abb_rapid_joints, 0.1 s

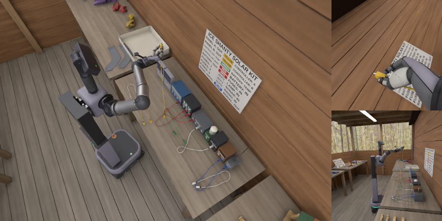R joints 151 50 55 123 19 87 21, 518 -174 1453, 88 22 42, 25 -97 0, 3, tips 14 28 104, 13 49 105, 6 38 53, -8 36 47. Torso joints 834. Base. Camera -191 -894 2340, 38 35 -86, 70 -72 1
MoveAbsJ [151.4,50.3,55.3,123.4,18.7,86.9,21.3], vmax, fine, tool0;
g_MoveTo 2.8;
Set_thumb [14.1,27.9,104.3];
Set_index [13.2,49.2,105.3];
Set_middle [5.5,37.6,52.8];
Set_ring [-8.2,36.0,46.9];
Set_torso [833.6];
Set_base [0.0,0.0,0.0];

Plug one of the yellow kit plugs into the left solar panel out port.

MoveAbsJ [151.4,50.4,55.3,123.4,18.6,86.8,21.3], vmax, fine, tool0;
g_MoveTo 0.0;
Set_thumb [15.1,40.4,100.2];
Set_index [15.1,36.2,100.3];
Set_middle [5.5,37.6,52.7];
Set_ring [-8.2,35.3,47.6];
Set_base [16.4,57.3,0.0];
